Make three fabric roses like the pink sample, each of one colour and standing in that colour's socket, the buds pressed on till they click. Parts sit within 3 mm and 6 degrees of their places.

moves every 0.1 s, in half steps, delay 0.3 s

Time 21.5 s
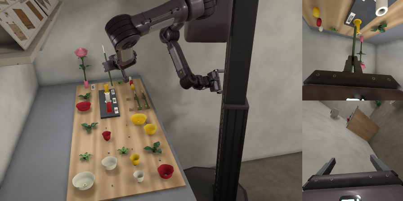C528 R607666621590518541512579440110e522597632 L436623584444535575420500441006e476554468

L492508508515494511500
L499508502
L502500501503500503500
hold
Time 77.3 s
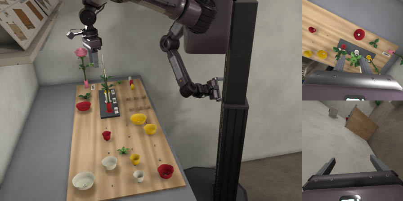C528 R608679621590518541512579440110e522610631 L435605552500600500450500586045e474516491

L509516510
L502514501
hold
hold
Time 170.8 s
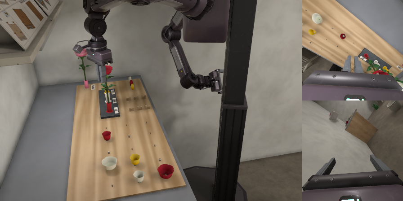C528 R610666620591518537509579440110e524597635 L448610495500600501434499575010e496518443

L517554409e554558464
L516554411e549542473
L515554413e544532479
L515556413e539524486
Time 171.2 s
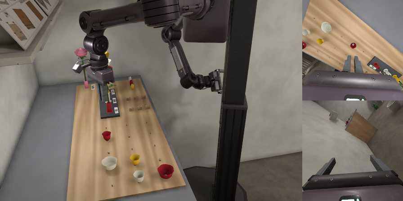C528 R610666620591518537509579440110e524597635 L451623471500600501434500575010e509531433

L514556415
L516554417
L513552423
L513550429
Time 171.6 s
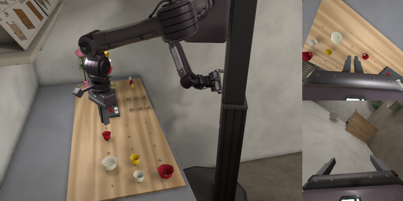C528 R610666620591518537509579440110e524597635 L455636452500600500434500575010e518537430

L512544442
L508536460
L506524476
hold
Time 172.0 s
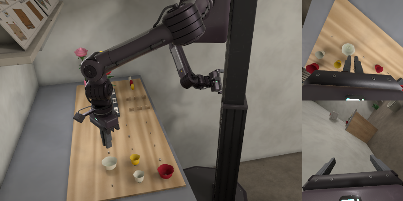C528 R610666620591518537509579440110e524597635 L457647437500600500434500575010e520539429

L502498501
hold
hold
hold
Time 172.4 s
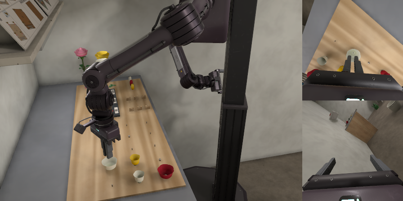C528 R610666621591518537509579440110e524597635 L457649435500600500434500575010e519539430

L501498503
L501498507
hold
hold
hold
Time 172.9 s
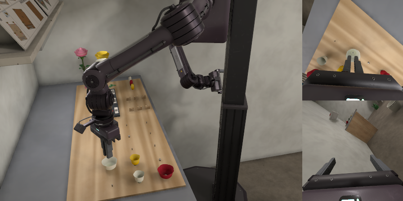C528 R610666620591518537509579440110e524597635 L457649436500600500434500575010e519539430

L504512502
L504528502
L504532502
L501528503
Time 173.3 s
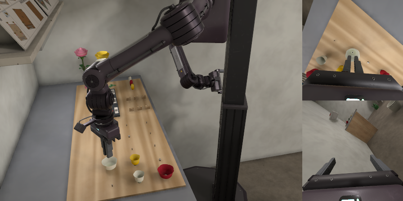C528 R610666620591518537509579440110e524597635 L457651436500600500434500575010e518539430

L501526503e482506507
Re497502503 L504522502500500500512e487510505
L504512500
L504502502
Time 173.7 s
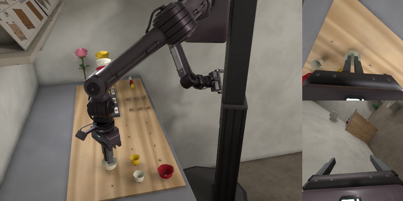C528 R609666620591518537509579440110e524598635 L457659436500600500434500575010e514539431

L501498503499500502500
hold
hold
hold
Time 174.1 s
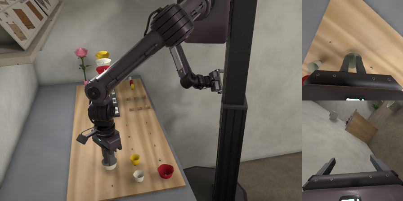C528 R610666620591518537509579440110e524598636 L457660436500600500434500575020e513540432

hold
L504484502
L502470505
L500458520
L499450539
L495438559
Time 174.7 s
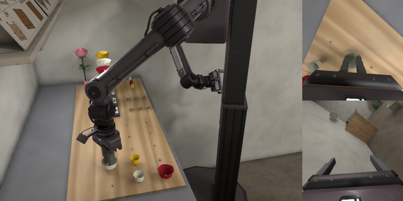C528 R609666620591518537509579440110e524598636 L457658436500600500434500575020e515540431

L493430573
L492426579
L491426583
L491428583
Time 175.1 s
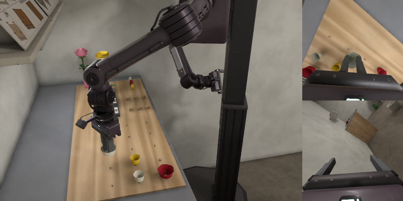C528 R610666620591518537509579440110e524598636 L456646446499600500434499575020e519539430

L493428584
L492428586
L491430587
L490434589
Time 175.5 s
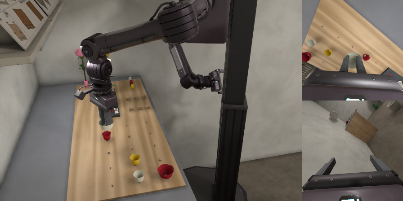C528 R610666621591518537509579440110e524598636 L453628466499600500434500575020e514537431

L491438592
L492442595e438458539
L491446598e432442552
L490452600e436434560
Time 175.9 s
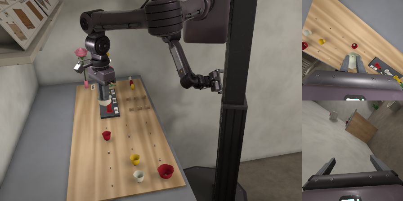C528 R610666620591518537509579440110e524598635 L451615483499600500434500575020e503532436

L492458601e440428570
L489462602e445430579
L488468606e449442585
L489478608e453454591
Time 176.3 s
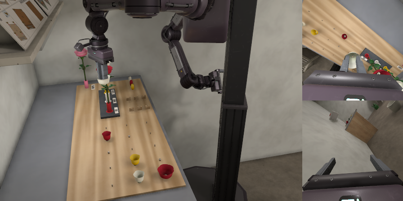C528 R610666620591518537509579440110e524597635 L447603507500600499434500575020e489518449

L489484608e457462595
L489488608e460474598
L489492608
L489496602
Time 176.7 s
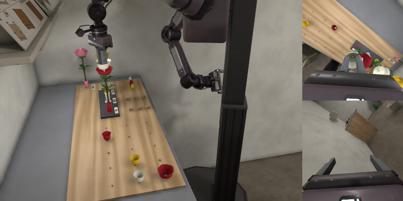C528 R610666621591518537509579440110e524598635 L444598530500600499434500575020e478507468

L490500596
L492504579
L496508561
L499516532
